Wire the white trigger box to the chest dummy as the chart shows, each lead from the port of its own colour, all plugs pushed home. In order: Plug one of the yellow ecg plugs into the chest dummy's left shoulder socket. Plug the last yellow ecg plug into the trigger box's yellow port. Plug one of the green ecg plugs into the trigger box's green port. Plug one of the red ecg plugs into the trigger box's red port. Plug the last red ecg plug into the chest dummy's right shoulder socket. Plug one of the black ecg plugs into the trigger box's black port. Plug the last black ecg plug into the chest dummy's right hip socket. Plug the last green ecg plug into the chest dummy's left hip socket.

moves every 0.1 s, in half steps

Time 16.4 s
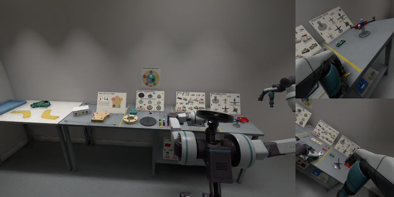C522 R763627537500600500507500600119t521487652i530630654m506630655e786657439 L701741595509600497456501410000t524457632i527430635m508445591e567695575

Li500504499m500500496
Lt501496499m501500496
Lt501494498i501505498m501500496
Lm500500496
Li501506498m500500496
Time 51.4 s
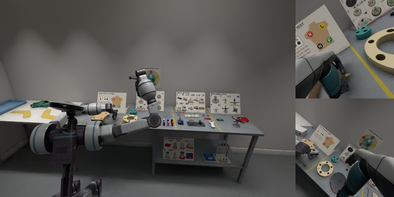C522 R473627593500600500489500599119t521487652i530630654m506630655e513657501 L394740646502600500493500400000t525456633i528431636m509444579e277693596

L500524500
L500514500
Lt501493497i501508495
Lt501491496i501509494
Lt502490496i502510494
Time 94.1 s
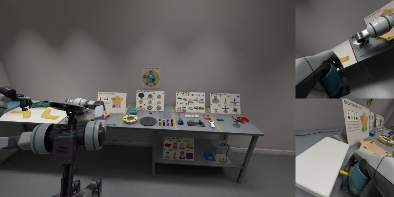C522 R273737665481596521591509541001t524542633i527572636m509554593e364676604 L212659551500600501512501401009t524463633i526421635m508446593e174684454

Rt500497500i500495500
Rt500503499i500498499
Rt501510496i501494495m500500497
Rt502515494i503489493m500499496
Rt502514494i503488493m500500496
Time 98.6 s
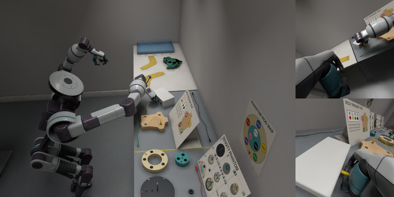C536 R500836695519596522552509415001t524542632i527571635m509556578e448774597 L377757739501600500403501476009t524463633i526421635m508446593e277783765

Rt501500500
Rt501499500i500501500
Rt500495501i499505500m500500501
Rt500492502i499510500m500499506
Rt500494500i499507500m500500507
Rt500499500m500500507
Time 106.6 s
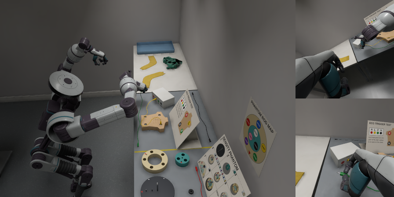C536 R472815706508591540593507464000t525543633i527568636m509556580e453762580 L377757739501600500403501476009t524463633i526421635m508446593e276782765

R528490451501538507500t502514493i503486492e502498492
R526498451501540507500t502515493i502485491e502500492
R526502451504540506500t502515492
R528508451504538506500
R530516452503538508500
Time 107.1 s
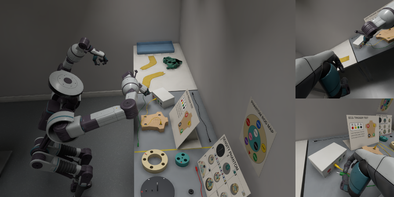C536 R480814692517591539574515434000t525544633i530568637m509556579e454763577 L377757739501600500403501476009t524463633i526421635m508446593e276782765

R532524453501538507500
R533534456501538507500e504520495
R534542459504536506500e505524494
R532552467502530505500e505532494
R528558474502524505500t502513493i500486491e504534500
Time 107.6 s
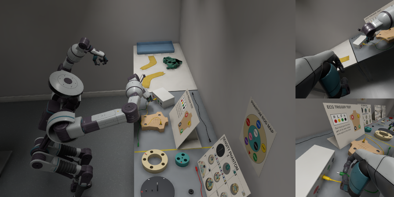C536 R489824681523591535548521415000t525544633i530568637m509556579e456770574 L377757739501600500403501476009t524463633i526421635m508446593e276782765

R522554482501518503500t501509496i499490494m500500499
R517544488501512503500t502507497i500492496
R509526495499506502500i501493496
hold
hold
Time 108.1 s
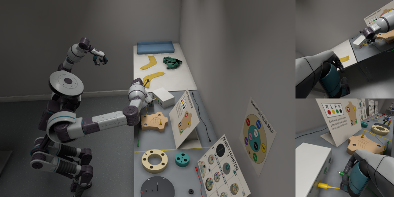C536 R493833678524591533538522410000t525543633i527568636m509556578e456776574 L377757739501600500403501476009t524463633i526421635m508446593e276782765

R500500500t501507496
hold
hold
hold
hold
R509500504498492504500
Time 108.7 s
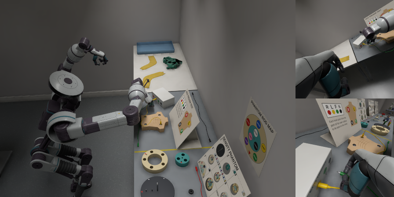C536 R493833678524591533539522411000t525543633i527568636m509556578e456776574 L377757739501600500403501476009t524463633i526421635m508446593e276782765

R522500511496484507500
R529500514496482507500
R529500514496482507500t501508496m500500501
R529498514497486505500t501510495i502491495
R524498514t501511494i502490494
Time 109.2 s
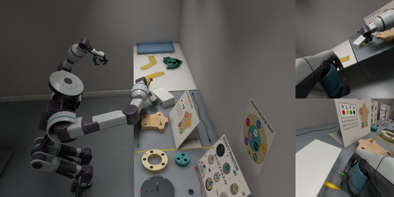C536 R500833682513594532550522416000t525543633i527568636m509556579e456775577 L377757739501600500403501476009t524463633i526421635m508446593e276782765

R513500509500498500500t501513493i502488493
R505500503t501512494i502489494
Rt501508496i501493496m500500499
hold
hold
hold
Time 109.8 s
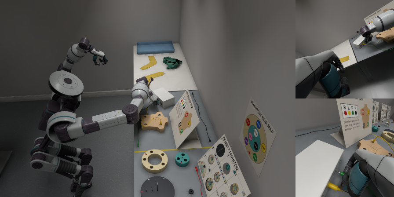C536 R501833683513594533551522417000t525543633i527568636m509556578e455776578 L377757739501600500403501476009t524463633i526421635m508446593e276782765

hold
R502500501
R503500504
R506500505
R508500506e497492510
R509500504
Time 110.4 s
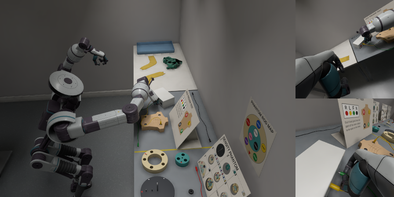C536 R503833684513594532551522417000t525543633i527568636m509556578e455775579 L377757739501600500403501476009t524463633i526421635m508446593e276782765

R507500504
Rm500500501
hold
Rt501510495i502491495
R502500501t501511494i502490494
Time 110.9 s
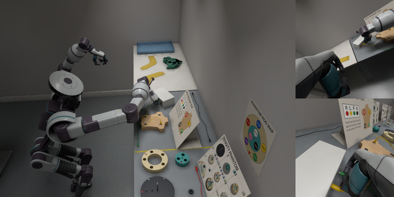C536 R503833684513594533551522417000t525543633i527568636m509556579e455775580 L377757739501600500403501476009t524463633i526421635m508446593e276782765

Rt502513493i503488493
Rt502514493i503487493
Rt502515492i502485491
R498498504500500500500i498484489
Ri498483488
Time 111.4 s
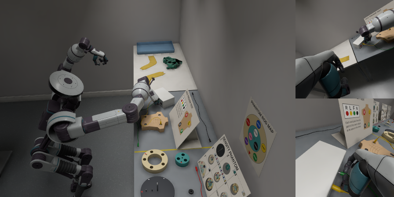C536 R504833684513594532550522416000t524544633i529568637m509556579e455775580 L377757739501600500403501476009t524463633i526421635m508446593e276782765

Ri501484490
R498500499
hold
R503500504
R505498507
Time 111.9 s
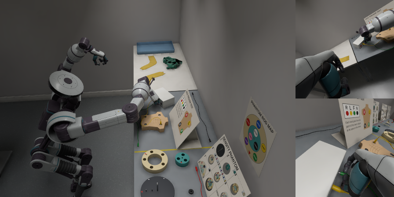C536 R504834684513594532550522416000t524544633i530568637m509556579e455775581 L377757739501600500403501476009t524463633i526421635m508446593e276782765

R509498509
R512498508
R513500509
R514500512t506515493
hold
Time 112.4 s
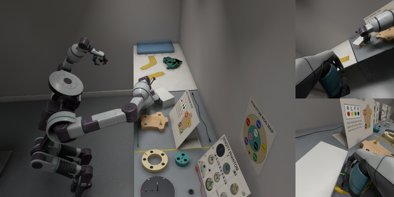C536 R506833685513594532550522416000t523544633i530568637m509556579e454775582 L377757739501600500403501476009t524463633i526421635m508446593e276782765

hold
R506500505
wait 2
R501500503t503508496i500491495
R498500499t500499500i500499500
Ri500501500
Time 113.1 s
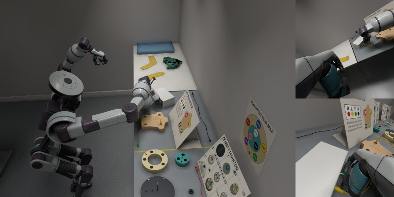C536 R506833685513594533550522416000t524544633i529568637m509556579e454775582 L377757739501600500403501476009t524463633i526421635m508446593e276782765

hold
Rt500499500i500502500
R498502499
R496506500499506502500t500494500i500506500m500500501
R492510498499512502500t500492500i498510499m500499506
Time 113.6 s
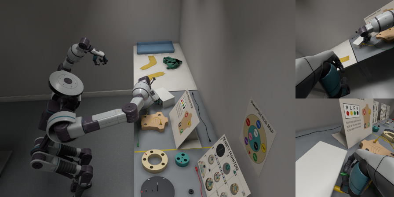C536 R505834685514594532548522415005t524539633i529574637m509556580e454775582 L377757739501600500403501476009t524463633i526421635m508446593e276782765

R491510500499512502500t500492500m500498509
R494508499499510502500t500497500i497504499m500499509
R496504500497506501500m500500507
R497504501m500501505
Rt500501500
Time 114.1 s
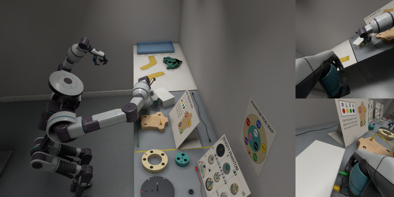C536 R504835685515594530542522412011t524535633i526580636m509554592e453777585 L377757739501600500403501476009t524463633i526421635m508446593e276782765

hold
R500502500500500500500
Rt500500501
hold
hold
R502502501506500505500t500503500i501496500
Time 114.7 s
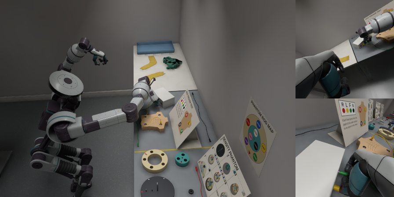C536 R503835685514594531542523412010t524536634i526579636m509555593e454777584 L377757739501600500403501476009t524463633i526421635m508446593e276782765

R502502501515500510500t500505500i501494500e508506475
hold
Rt500503500i500494500
Rt499498500i500494500
Rt500497500i501494500
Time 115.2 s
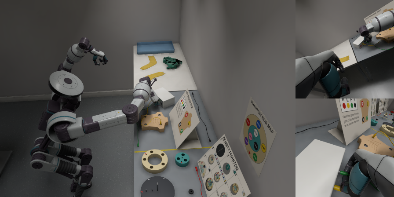C536 R503835685511592537541530414003t524539634i527570636m509555593e455778581 L377757739501600500403501476009t524463633i526421635m508446593e276782765

Rt500500499i500499499
Rt501507497i501495496m500500499
Rt501513495i502491494m500499496
Rt502515494i503487493
Rm500500496
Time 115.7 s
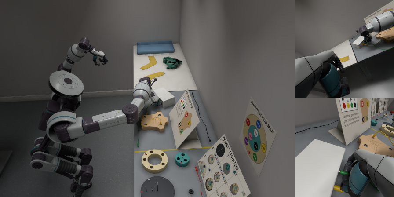C536 R503836685511592536541529414000t524543632i531568635m509554589e455778581 L377757739501600500403501476009t524463633i526421635m508446593e276782765

Rt502513494i501486493m500500496
Rt501513494m500500496
Rm500500496
Rm500500496
hold
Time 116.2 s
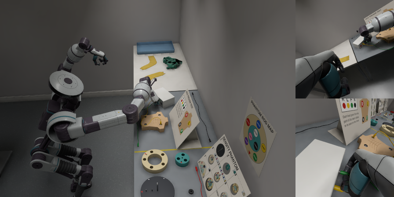C536 R504835685511592537541530414000t524543633i527568635m509554582e455778581 L377757739501600500403501476009t524463633i526421635m508446593e276782765

Rm500500497
R500502500
Rt503514494m500501498
R504502502
R505500504
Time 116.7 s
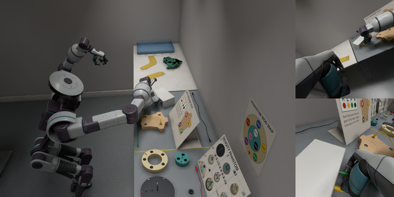C536 R504836685511592537541529414000t523543633i528568635m509555579e454778581 L377757739501600500403501476009t524463633i526421635m508446593e276782765

R506500505
R508500506
R510502507
R510502507
hold
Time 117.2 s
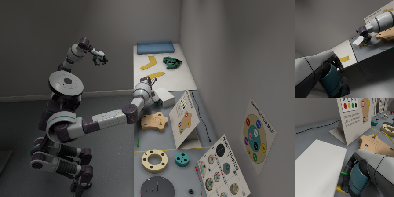C536 R505836686511592537541530414000t523543633i528568635m509555579e454778582 L377757739501600500403501476009t524463633i526421635m508446593e276782765

hold
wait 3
R505500504
R505500507
hold
R506502505
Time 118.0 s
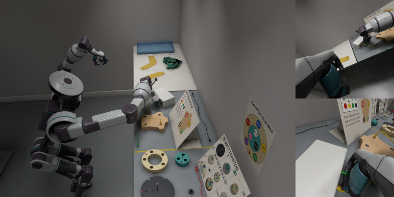C536 R505836686511592537541530414000t523543632i527568635m509555579e454778583 L377757739501600500403501476009t524463633i526421635m508446593e276782765

hold
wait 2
R502500501t502507497i501493496
R498500499t501500500i500499500
Rt500499500i500501500
R500500500501498503500
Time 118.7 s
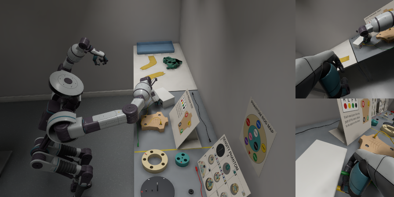C536 R505836686511592537541530414001t523541633i527570636m509555579e454778582 L377757739501600500403501476009t524463633i526421635m508446593e276782765

R500500500506498505500t500500499
R499498497512500508500t500499499i500500499
R498482490t500495499i499505499m500500501
R498462481504500502500t501492501i499511499m500499506
R494448477i499509500m500498509e504470469
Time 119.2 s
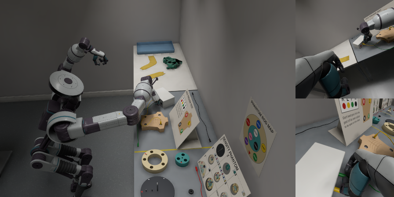C536 R505830684507590543540537416011t523535633i526578635m509554583e456778577 L377757739501600500403501476009t524463633i526421635m508446593e276782765

R491446473498496499500t501499501i500504501m500499509
R486438464496490498500t501502500i500500501m500501507
R478430454492484498500t500503500
R469414440488476497500t500502500e500420437
R462402432487470496500e491394427
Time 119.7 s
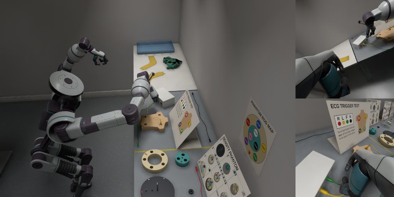C536 R499811671504592538553530421010t524536633i526579636m509555592e457765565 L378757739501600500403501476009t524463633i526421635m508446593e276782765

R463398422485468495500m500500501e482384418
R469406413485466495500e479402412
R484422401483462494500e480434399
R499440388480460495500e482460391
R510452380480458495500e479474383
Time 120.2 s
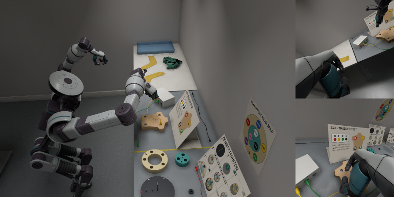C536 R494790645500597524579514440010t524537633i526579636m509555593e452743539 L377757740501600500403501476009t524463633i526421635m508446593e276782765

R514462376480458495500e475484379
R519472376481460493500e470494379
R523478375481460493500e468506380
R528484375483460494500e469526382
R530488375483462494500e463530384
